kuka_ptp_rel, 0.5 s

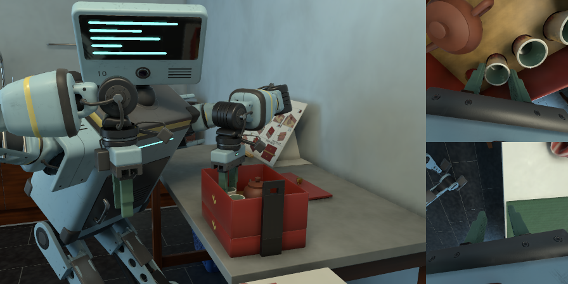R joints -3 114 58 119 115 -96 -13, 411 -337 191, 1 0 -100, 88 -48 1, 41. L joints 140 23 -92 116 105 -88 96, 404 49 107, 0 0 -100, 7 -100 0, 43. Torso joints 301. Base. Camera 955 -837 479, -55 81 -22, 83 56 1

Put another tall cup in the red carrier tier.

L: PTP_REL {A1 -0.05, A2 0.07, A3 -0.02, A4 0.18, A5 -0.13, A6 0.14, A7 0.40}
L: GRIP(57.9)
